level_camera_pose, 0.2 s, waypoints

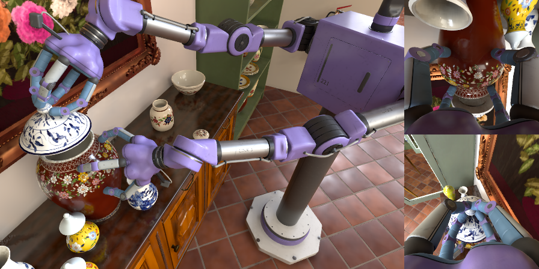R -372 335 458, -58 55 -61, -25 59 77, 15, tips 0 -10 177, 7 1 178, 1 24 178, -29 1 178. L -277 546 439, -91 38 16, 14 65 -74, 127, tips 0 71 179, 75 0 179, 0 -75 179, -77 1 179. Camera 1701, 0 69 72, 100 0 0
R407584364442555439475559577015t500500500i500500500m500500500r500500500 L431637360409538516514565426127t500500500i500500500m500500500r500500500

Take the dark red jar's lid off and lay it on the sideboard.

R407583365442554439476560577000t500525482i465499471m498460472r540500473 L430637360409538516514565426112t500499500i496499500m500504500r503499500
